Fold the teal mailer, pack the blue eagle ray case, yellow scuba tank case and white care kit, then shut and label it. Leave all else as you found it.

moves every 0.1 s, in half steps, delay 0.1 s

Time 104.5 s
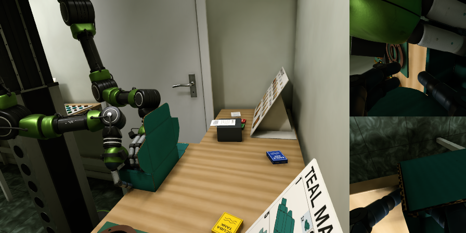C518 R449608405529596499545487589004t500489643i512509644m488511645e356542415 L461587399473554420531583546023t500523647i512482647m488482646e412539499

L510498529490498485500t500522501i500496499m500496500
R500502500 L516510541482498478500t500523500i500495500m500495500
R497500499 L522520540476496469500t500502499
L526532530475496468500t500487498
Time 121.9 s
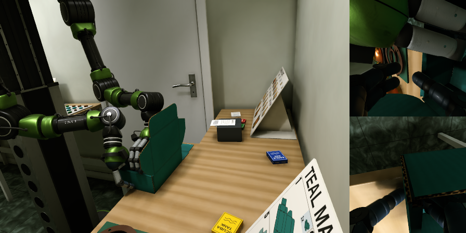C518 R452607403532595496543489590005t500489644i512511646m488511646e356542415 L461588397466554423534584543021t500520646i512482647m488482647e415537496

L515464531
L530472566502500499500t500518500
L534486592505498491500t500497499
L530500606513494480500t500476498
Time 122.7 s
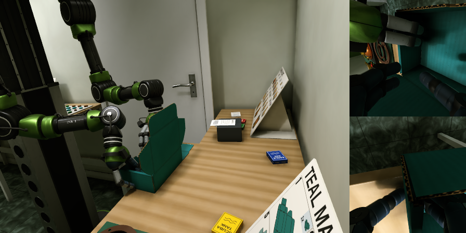C518 R452607403532595496543489590005t500489644i512511646m488511646e355542415 L468586419478566428543573554024t500523646i512482647m488482647e407541506

L478588528527494469500
L482580513
L491562504505498493500
L496544500
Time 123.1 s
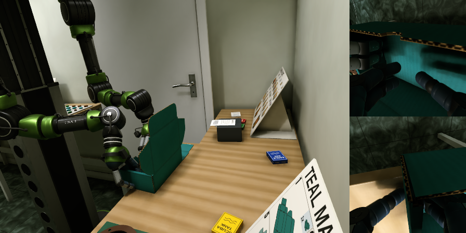C518 R452607403532595496543489590005t500489644i512511646m488511646e356542415 L466601426495580440553553566020t500519646i512482647m488482647e401542511

L498524501
L498512501
hold
Lt500504502
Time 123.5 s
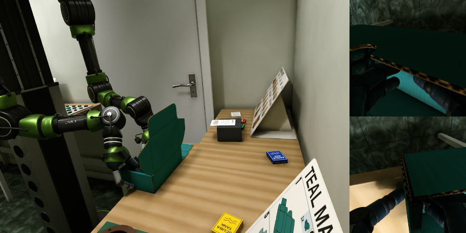C518 R452607403532595496543489590005t500489644i512511646m488511646e356542415 L466606426496580440553552567017t500516644i512482647m488482647e401541511

Lt500505502
Lt500506503
L495510498t500507503
L495514498t500508503
L495516498t500509503
Lt500510503
L495514498501500502500t500511504
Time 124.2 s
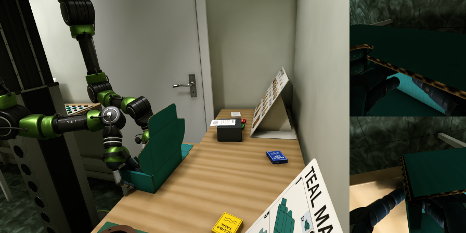C518 R452607403532595496543489590005t500489645i512511646m488511646e356542415 L466607426496580440553552567015t500514644i512482647m488482647e401541510

Lt500513504
Lt500514504
Lt500515505
R498498501500496500500 L489514501499498503500t500516505
R498498501500492500500 L486514503499494503500t500517505
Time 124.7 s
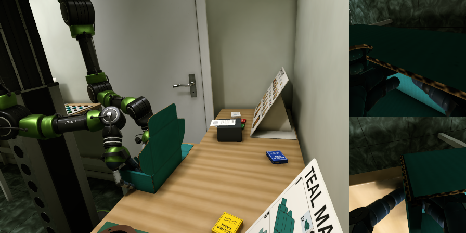C518 R452607403532595496543489590005t500489645i512511646m488511646e356542415 L466606426497580441553552567015t500514644i512482647m488482647e401541510

R497498499500490500500 L481514503501490502500t500518505
R497498499502488499500 L478516504501488502500t500518505
L478516506t500518505
R496498500499494498500 Lt500518504
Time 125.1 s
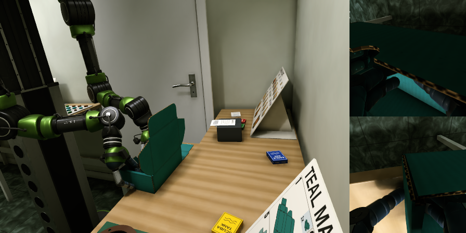C518 R452607403532595498538489592005t500489645i512511646m488511646e355542415 L466606426500580440550552569018t500517645i512482647m488482647e400542511

L486518507
Lt500519504
R500498500500500500500
Lt500520504
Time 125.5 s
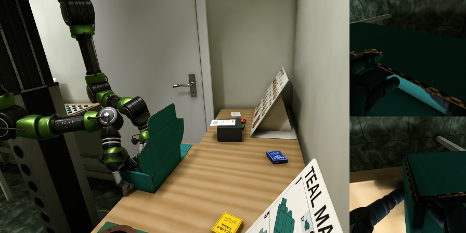C518 R451607403533594499536489593005t500489645i512511647m488511646e354542415 L465606426501580440549552570018t500517645i512482647m488482647e399542512

L482520509
L475522512
L474524515t500521504
L478524513
hold
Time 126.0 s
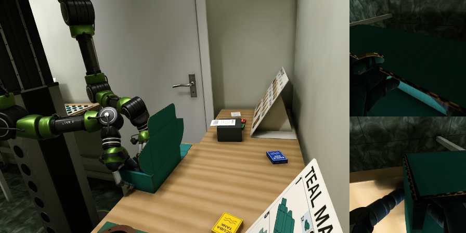C518 R451607403533594499536489593005t500489645i512511647m488511646e354542415 L464606427502580440549552570019t500518645i512482647m488482647e398542513

hold
L488500503502500504500t500522504
L491480500501502502500
L495474503502506504500t500522504
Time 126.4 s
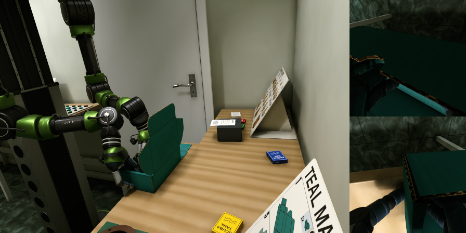C518 R451607403533594499536489593005t500489645i512511646m488511646e354542415 L463606427502580440549552570019t500518645i512482647m488482647e398542513

R498498501 L499476507500510504500t500516503
R493498504 L500486509t500507501
R486498507 L499496507t500499500
R480500510 L499510503501502502500t500490498
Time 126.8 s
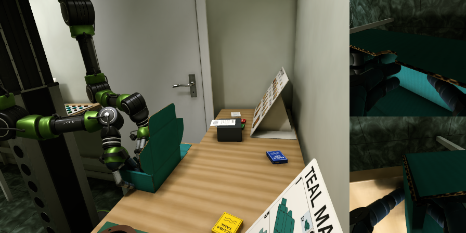C518 R451607403533594499536489593005t500489645i512511646m488511646e354542415 L463602427498580440551552568038t500537649i512482647m488482647e398542514

R478500509 L497524499t500484497
L497530499t500486497
L498528501t500491498
Rm500495498 L498520501t500496499
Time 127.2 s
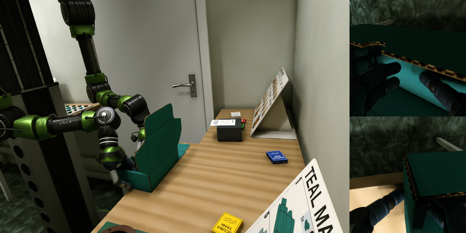C518 R448607404533594499536489593005t500489645i512511647m488511646e351542415 L463605428497580440551553568023t500522646i512482647m488482647e398542513

hold
Lt500503501
Lt500505502
Lt500506502
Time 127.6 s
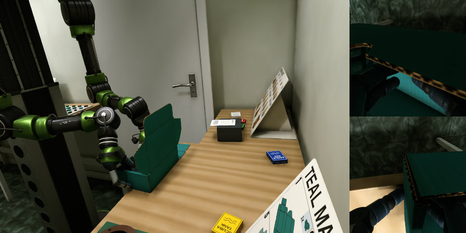C518 R448607404533594499536489593005t500489645i512511646m488511646e351542415 L463606428497580440552552568015t500514644i512482647m488482647e398542513

R499498503 Lt500507503
L496512500t500508503
L496516500t500509503
Lt500510504
Lt500512504
Lt500514505
Lt500515505
Lt500516505
Rt500506498i500494497m500497499 L495516498t500518505
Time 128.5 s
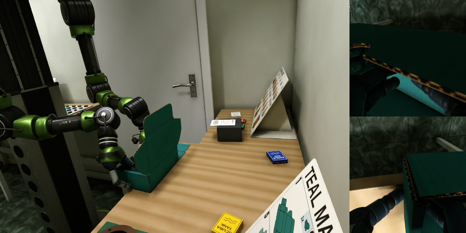C518 R448607404533594498536489593005t500488645i512511646m488510646e351542415 L463607428497580440552552568014t500513643i512482647m488482647e398542513

Rt500502499i500498499m500499500 L495518498t500519506
R500496500t500499500i500501500m500501500 L495522498t500520506
Rt500498500i500502500m500502500 Lt500521506
R500496500t500501500i500501500m500501500 Lt500522506
Rt500500499i500501500m500502500 Lt500524506
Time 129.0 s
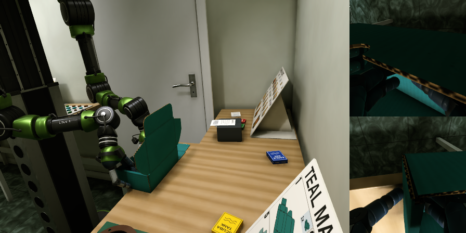C518 R448606405533594499536489593009t500486645i512513647m488512646e351542415 L463607428498580440552552568014t500513643i512482647m488482647e399542513

R500498500t500494500i500507500m500507500 L495524498t500525506
Rt500490500i500509500m500509500 Lt500526506
R501494497t500495500i500504500m500504500 Lt500528507
R500472496501508502500t500493500i500507500m500508501 Lt500529507
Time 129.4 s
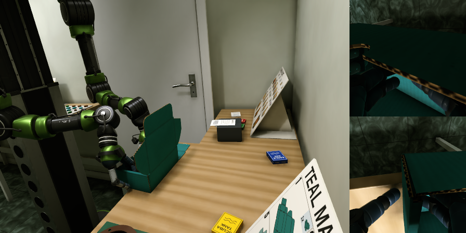C518 R448606405533594499536489593022t500479645i512519647m488518646e351542415 L463607428498580440552552568014t500513643i512482647m488482647e399542513

R501446493504512503500t500496500i500505500m500505501 Lt500530507
R501422493513508498500t500493500i500508500m500508500 L495524498t500531506
R501412488524498490500t500497500i500504500m500504500 Lt500531506
R502412472538490482500t500493500i500507500m500508500 Lt500532506
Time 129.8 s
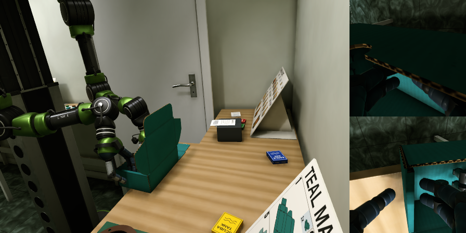C518 R448596404533594501540485590035t500473645i512526647m488525646e351542415 L463606428498580440552552568015t500514644i512482647m488482647e399542513

R503416452548484474500t500496500i500504500m500505500 Lt500533505
R506422430554478469500t500492500i500508500m500508500 L495524498
R510426415558476463500t500496500i500504500m500504500 Lt500534505
R513432409558476458500t500492500i500508500m500508500
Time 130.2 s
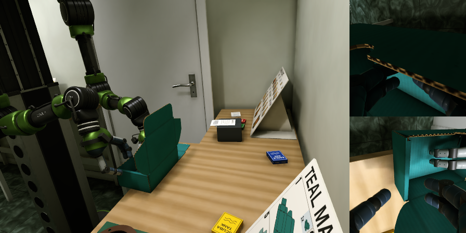C518 R448582397545584531527455585049t500466645i512532647m488532647e346542416 L463606428498580440552552568017t500516644i512482647m488482647e399542513

R520438410558476456500t500496500i500504500m500504500 Lt500533505
R533450417558476456500t500492500i500509500m500509500 L496524502t500534505
R548466430561476457500t500497500i500504500m500504500 Lt500534504
R561484457558478460500t500492500i500508500m500508500
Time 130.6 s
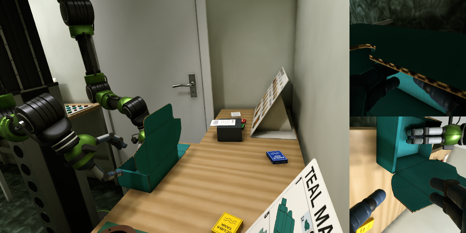C518 R453570381556549566496421562065t500459645i512541647m488540647e357542410 L463606428498580440552552568018t500517645i512482647m488482647e398542513

R566498485555480466500 Lt500534504
R550502502538488477500 Lt500534504
L499524503
hold
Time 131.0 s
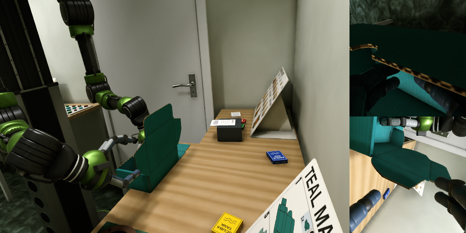C518 R462569380555522580478411539075t500453645i512545647m488545647e365540402 L463606427497580440552552568018t500517644i512482647m488482647e398542513

hold
hold
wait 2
R504502500 Lt500534504
R507502501
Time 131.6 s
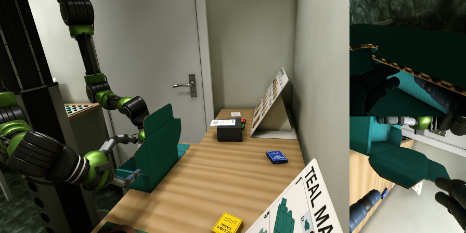C518 R462569380556521580478411539076t500453645i512546647m488545647e365540402 L463606427497580440552552568018t500517645i512482647m488482647e398542513

hold
R506502499
hold
hold
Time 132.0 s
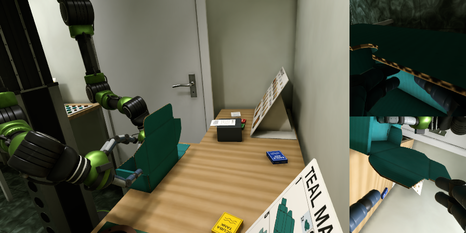C518 R463569380556521580478411539076t500453645i512546647m488545647e366540401 L463606427497580440552552568018t500518645i512482647m488482647e398542513

hold
R511502528
R517500552
R499500556
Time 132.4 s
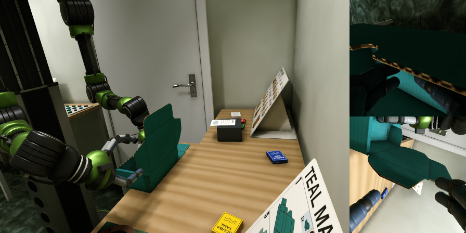C518 R463570382556521580478411539076t500453645i512546647m488545647e366540402 L463606427497580440552552568019t500518645i512482647m488482647e398542513

R474500542
R456500533
R454500534
R459500540
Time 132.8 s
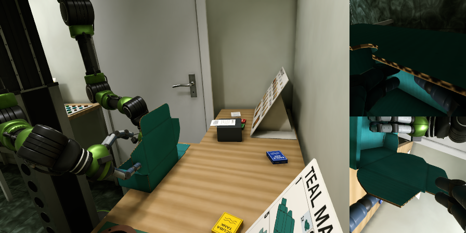C518 R458569390556521580478411539077t500452645i512546647m488546647e359541409 L463606427497580440552553568019t500518645i512482647m488482647e399542513

R468500549
R483500560t500502500
R499500570
R522498572t500504501
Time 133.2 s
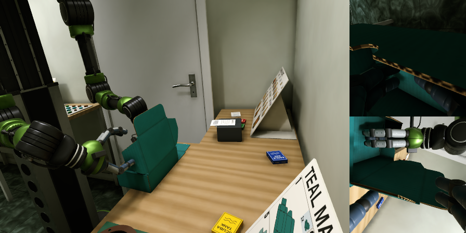C518 R454569399556522580478411540078t500451645i512546647m488546647e352542415 L463606427497580440552552568019t500518645i512482647m488482647e399542513

R542498567
R561498552t500504501
R569500537t500504500
R570504519t500503500
